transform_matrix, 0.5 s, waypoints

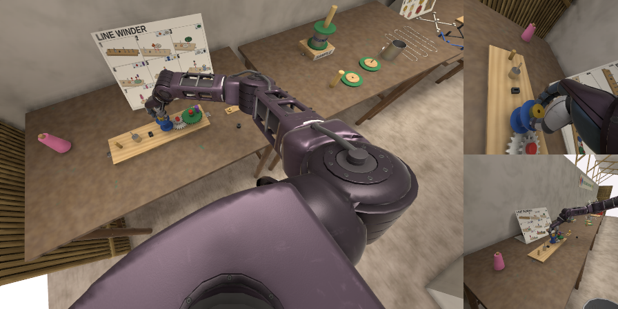R 593 13 99, 0 0 -100, 74 67 0, 23, tips 12 21 104, 20 56 105, 6 57 105, -9 36 47, -18 35 43. Base. Head -30 66. Camera 103 -31 629, 35 -20 -91, -50 -87 0
matrix: -0.670 0.742 0.002 0.593 0.742 0.670 0.000 0.013 -0.002 0.002 -1.000 0.099; gripper: 0.023; thumb: 0.012 0.021 0.104; index: 0.020 0.056 0.105; middle: 0.006 0.057 0.105; ring: -0.009 0.036 0.047; little: -0.018 0.035 0.043
base: 0.000 0.000 0.000
head: -0.524 1.149

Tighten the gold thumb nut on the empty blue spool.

matrix: -0.670 0.742 0.002 0.598 0.742 0.670 -0.001 0.008 -0.002 0.000 -1.000 0.099; gripper: 0.030; thumb: 0.012 0.018 0.104; index: 0.020 0.060 0.105; middle: 0.006 0.061 0.105; ring: -0.009 0.034 0.052; little: -0.018 0.034 0.046
